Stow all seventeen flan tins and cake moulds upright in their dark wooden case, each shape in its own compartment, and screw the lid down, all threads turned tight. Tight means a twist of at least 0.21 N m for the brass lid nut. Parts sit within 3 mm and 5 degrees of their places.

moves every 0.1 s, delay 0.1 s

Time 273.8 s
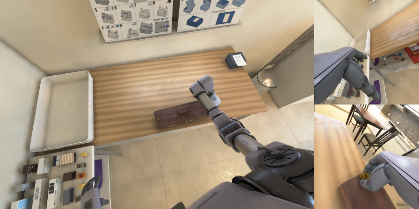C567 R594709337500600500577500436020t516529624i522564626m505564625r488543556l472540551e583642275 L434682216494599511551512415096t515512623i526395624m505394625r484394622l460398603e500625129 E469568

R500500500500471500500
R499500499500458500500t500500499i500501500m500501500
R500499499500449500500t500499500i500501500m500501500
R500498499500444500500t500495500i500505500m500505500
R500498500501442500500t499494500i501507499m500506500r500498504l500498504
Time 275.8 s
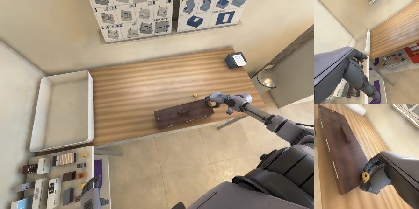C567 R594709337502600500414501551035t515522624i523571625m505571626r489541566l473538559e632613263 L434682216494599511551512415096t515512623i526395624m505394625r484394622l460398603e500625129 E469568

R499498501499460501500
R499498501499451501500
R499498501498446501500
R499499501498444501500
R499499500498443500500
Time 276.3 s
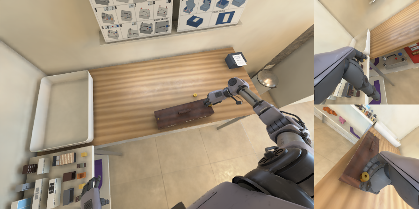C567 R594708337500600501403500475035t515522624i523571625m505571626r489541566l473538559e621620274 L434682216493599511551512415096t515512623i526395624m505394625r484394622l460398603e500625129 E469568

R499499499498443499500
R498499500498445499500
R498499500499454499500
R499499500499463499500
R500499499499470498500
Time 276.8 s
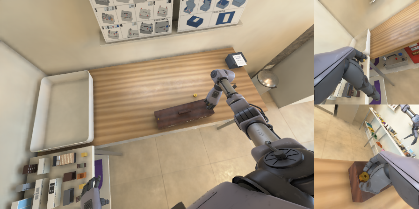C567 R594708337499600501469500405035t515522624i523571625m505571626r489541566l473538559e594631288 L434682216493599511551512415096t515512623i526395624m505394625r484394622l460398603e500625129 E469568

R499499500499478498500
R499499500499488499500
R500500500
hold
hold
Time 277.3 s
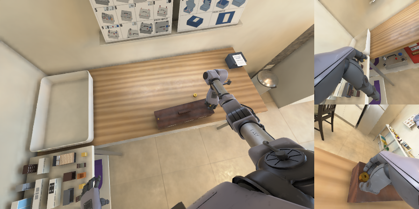C567 R594708337500600500489500401035t515522624i523571625m505571626r489541566l473538559e589632288 L434682216494599511551512415096t515512623i526395624m505394625r484394622l460398603e500625129 E469568

hold
hold
R500500499
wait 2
R500500500
hold
Rt500501500m500498500
R500501500t500504500i500496500m500495500
R500503501501501500500t500508500i499493500m500492500
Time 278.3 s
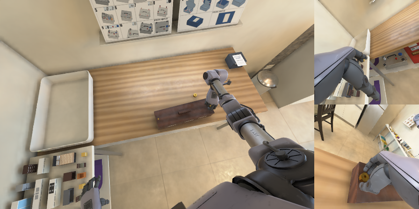C567 R594708337500600500488500401034t515522624i523571625m505571626r489541566l473538559e590632288 L434682216494599511551512415096t515512623i526395624m505394625r484394622l460398603e500625129 E469568

Rt500510500i499490500m500494500
R500501501500502500500t500504500i500495500m500494500
R500500500500505500500i500499499m500498499
R500500500500508500500t501509497i500495498m500495497r500500498l500500499
R500500500500517500500t502516495i499491497m500493496r500500497l500500497
